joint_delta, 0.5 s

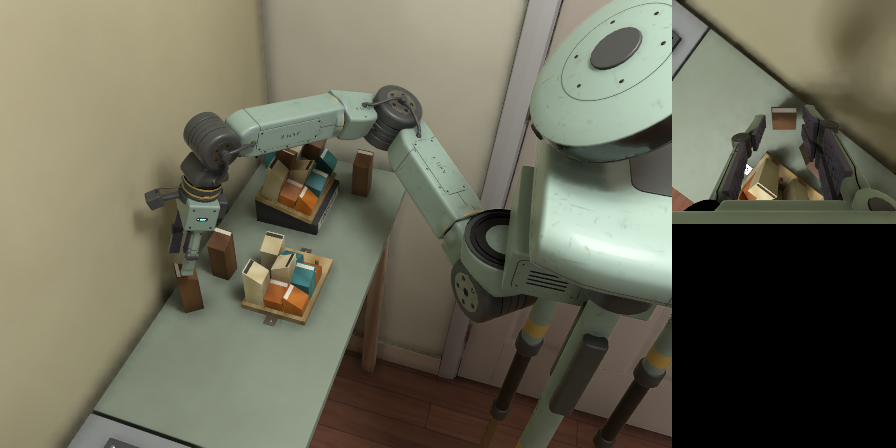R joints 51 108 -74 101 -75 84 18, 760 66 136, 26 18 -95, 58 -81 0, 46. Torso joints 550. Base. Camera 310 713 932, 19 -70 -69, -96 -28 2

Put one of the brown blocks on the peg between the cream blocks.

R505480475525475475509500
